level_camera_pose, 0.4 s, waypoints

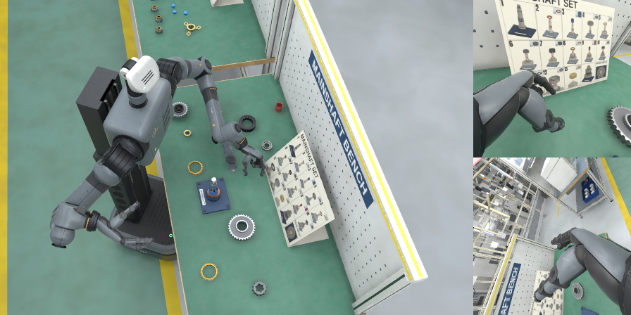R -211 1348 504, 90 4 44, 39 39 -84, 96, tips 17 -13 122, 29 106 123, 6 107 125, -18 107 121. L 187 1837 940, 1 74 -67, -99 -9 -12, 36, tips 17 -11 124, 27 -82 125, 6 -43 74, -13 -40 66. Base. Camera 1922, 5 87 48, 100 -6 0
R447837376590504544539539416096t500500500i500500500m500500500r500500500 L547959485501574433401491488036t500500500i500500500m500500500r500500500 B500500500

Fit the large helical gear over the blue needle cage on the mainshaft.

R447839376 L547961485501574433401491488036
